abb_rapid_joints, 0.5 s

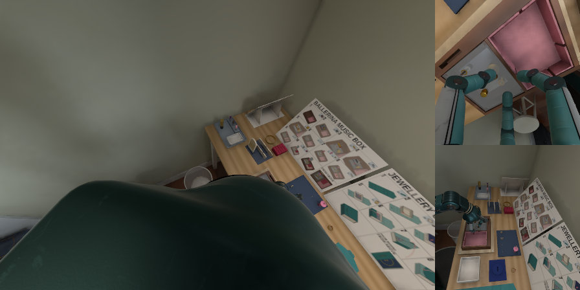R joints 38 -15 128 16 -75 156, 306 -140 862, 1 0 -100, -97 24 -1, 39, tips 0 -30 154, 23 13 153, -23 13 152. Torso joints 730. Base. Camera 89 29 1607, 43 22 -88, 45 -89 0
MoveAbsJ [38.4,-15.5,127.5,16.5,-75.1,156.3], vmax, fine, tool0;
g_MoveTo 38.7;
Set_thumb [0.0,-29.8,153.7];
Set_index [22.6,13.1,152.8];
Set_middle [-23.4,13.5,152.4];
Set_torso [730.3];
Set_base [0.0,0.0,0.0];

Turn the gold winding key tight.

MoveAbsJ [35.1,-18.5,129.5,14.4,-73.4,159.2], vmax, fine, tool0;
g_MoveTo 35.8;
Set_thumb [0.0,-24.7,152.5];
Set_index [23.3,13.6,152.4];
Set_middle [-23.6,13.8,152.5];
Set_base [0.0,-0.1,0.0];
